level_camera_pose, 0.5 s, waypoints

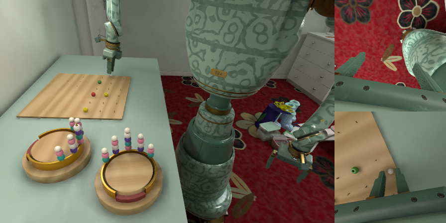R -264 416 934, -17 98 3, 14 0 99, 23. L 541 627 505, 1 100 0, -85 1 53, 110. Base. Camera 1282, 5 57 82, 100 -8 0
R434604483483598503514500599023 L635657376501600500415501553110 B500500500

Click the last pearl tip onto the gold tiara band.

R434610484482598503514500599023
